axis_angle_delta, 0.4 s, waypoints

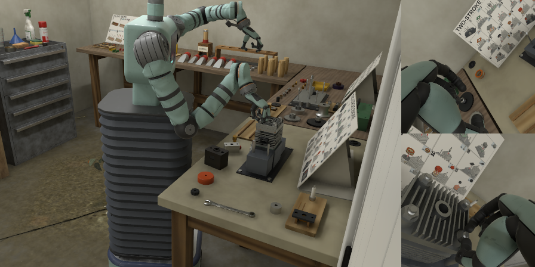R 436 -188 182, 6 -6 -100, 69 -72 8, 2, tips 11 29 90, 15 50 91, 6 38 52. L 418 220 365, 0 -1 -100, -91 42 0, 25, tips 14 -14 91, 13 -65 92, 5 -37 62. Base. Camera 257 -1465 694, -3 91 -41, 100 5 3

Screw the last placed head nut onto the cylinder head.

right position: -0.1 0.2 -0.1; rotation: 0.00 0.01 -1.00 8.9; gripper: 0.0; thumb: 0.7 2.0 -1.4; index: 0.5 -2.0 -1.6; middle: 0.0 0.0 0.0
left position: 0.0 0.0 0.0; gripper: 2.5; thumb: 0.0 0.0 0.0; index: 0.0 0.0 0.0; middle: 0.0 0.0 -0.1
base: 0.0 0.0 0.0
